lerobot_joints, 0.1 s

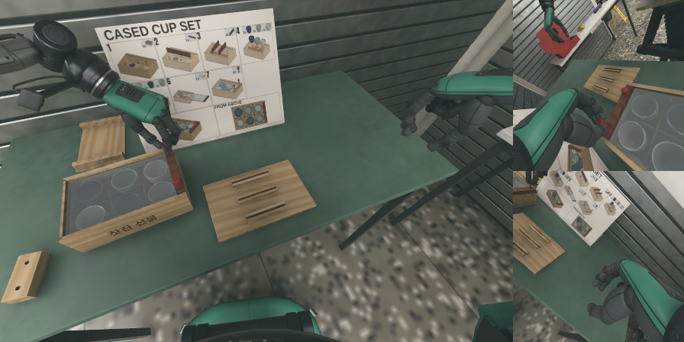R joints 105 108 -83 134 97 -64 2, 380 -330 1001, 0 1 -100, 91 42 1, 30, tips 15 24 124, 24 69 125, 7 69 125, -10 40 66, -21 39 60. L joints 105 52 -105 88 136 -70 -81, 490 161 910, -3 -8 -100, 26 96 -9, 5, tips 16 -39 123, 23 -59 125, 5 -59 125, -9 -42 57, -20 -38 54. Torso joints 218. Base. Camera 146 -9 1257, 58 -7 -81, -10 -99 2
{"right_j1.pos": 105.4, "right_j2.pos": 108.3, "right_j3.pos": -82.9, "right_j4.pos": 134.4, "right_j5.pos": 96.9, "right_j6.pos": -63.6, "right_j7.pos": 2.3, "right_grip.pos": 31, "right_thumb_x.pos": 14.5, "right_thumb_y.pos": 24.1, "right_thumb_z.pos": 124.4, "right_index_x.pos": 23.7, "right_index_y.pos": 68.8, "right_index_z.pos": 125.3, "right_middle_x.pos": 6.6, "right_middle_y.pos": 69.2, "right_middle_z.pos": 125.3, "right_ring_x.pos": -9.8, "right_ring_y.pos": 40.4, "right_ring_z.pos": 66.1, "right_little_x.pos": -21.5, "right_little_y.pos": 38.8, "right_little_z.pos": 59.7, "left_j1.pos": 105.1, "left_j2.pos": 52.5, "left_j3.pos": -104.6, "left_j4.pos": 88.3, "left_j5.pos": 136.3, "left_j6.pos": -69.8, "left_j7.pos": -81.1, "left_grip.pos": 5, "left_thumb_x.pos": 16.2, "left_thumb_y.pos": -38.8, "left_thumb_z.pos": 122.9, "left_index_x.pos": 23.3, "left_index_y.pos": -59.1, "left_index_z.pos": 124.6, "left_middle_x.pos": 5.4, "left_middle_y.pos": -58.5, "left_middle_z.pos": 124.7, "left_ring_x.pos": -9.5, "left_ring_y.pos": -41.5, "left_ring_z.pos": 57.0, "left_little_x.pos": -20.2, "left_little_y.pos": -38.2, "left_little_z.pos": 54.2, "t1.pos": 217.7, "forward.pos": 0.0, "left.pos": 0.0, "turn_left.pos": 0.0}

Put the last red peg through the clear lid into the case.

{"right_j1.pos": 105.4, "right_j2.pos": 108.3, "right_j3.pos": -82.9, "right_j4.pos": 134.4, "right_j5.pos": 96.9, "right_j6.pos": -63.6, "right_j7.pos": 2.3, "right_grip.pos": 31, "right_thumb_x.pos": 14.7, "right_thumb_y.pos": 24.1, "right_thumb_z.pos": 124.4, "right_index_x.pos": 23.7, "right_index_y.pos": 68.3, "right_index_z.pos": 125.3, "right_middle_x.pos": 6.5, "right_middle_y.pos": 69.2, "right_middle_z.pos": 125.3, "right_ring_x.pos": -9.8, "right_ring_y.pos": 40.4, "right_ring_z.pos": 66.3, "right_little_x.pos": -21.3, "right_little_y.pos": 38.6, "right_little_z.pos": 59.4, "left_j1.pos": 104.6, "left_j2.pos": 52.5, "left_j3.pos": -104.6, "left_j4.pos": 88.2, "left_j5.pos": 136.1, "left_j6.pos": -69.6, "left_j7.pos": -81.5, "left_grip.pos": 0, "left_thumb_x.pos": 16.2, "left_thumb_y.pos": -54.2, "left_thumb_z.pos": 116.6, "left_index_x.pos": 21.7, "left_index_y.pos": -51.0, "left_index_z.pos": 121.6, "left_middle_x.pos": 5.4, "left_middle_y.pos": -49.5, "left_middle_z.pos": 120.5, "left_ring_x.pos": -9.7, "left_ring_y.pos": -41.0, "left_ring_z.pos": 56.8, "left_little_x.pos": -19.5, "left_little_y.pos": -38.2, "left_little_z.pos": 54.7, "t1.pos": 217.7, "forward.pos": 0.0, "left.pos": 0.1, "turn_left.pos": 0.0}
